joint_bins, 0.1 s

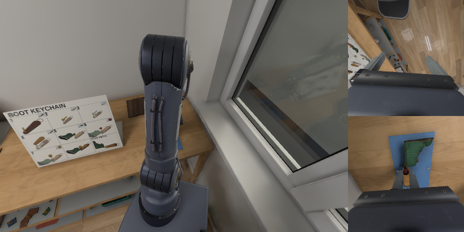R joints 95 1 12 130 -5 29 -18, 90 -472 63, 0 0 -100, 87 49 0, 16. L joints -18 10 6 66 -21 112 17, 391 212 452, 0 0 -100, 0 100 0, 110. Torso joints 511. Base. Head -77 51. Camera -12 -75 700, 14 -62 -77, -98 -22 0

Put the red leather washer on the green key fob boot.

128 129 128 128 127 128 129 24 128 128 128 128 128 128 128 255 128 128 128 128 128 128
